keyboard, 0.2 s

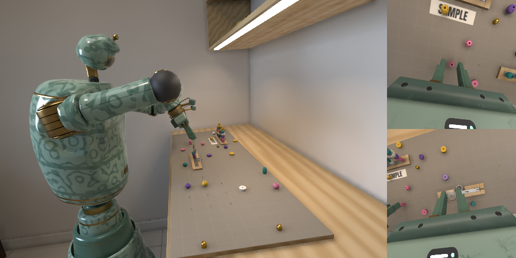R -24 261 887, 48 88 5, 10 0 -100, 22. L -47 324 1114, 33 94 4, 10 0 -100, 28. Base. Camera 391, -2 25 97, 100 8 0

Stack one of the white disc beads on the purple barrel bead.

R> d1 f5 x6 L> f4 s1
